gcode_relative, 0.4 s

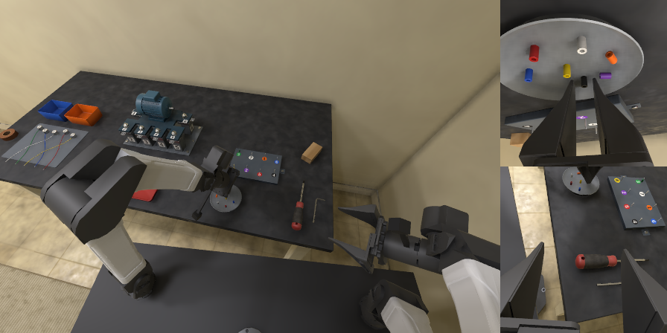R 215 -181 224, 38 75 -54, 92 -36 15, 75. L 382 131 20, 49 -22 -84, 42 91 1, 18. Camera 26 7 696, 57 6 -82, 10 -99 0

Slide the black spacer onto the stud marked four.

T2 G91 G1 X0.2 Y-0.1 Z-1.8 A0.0 B0.0 C0.0 S7.0
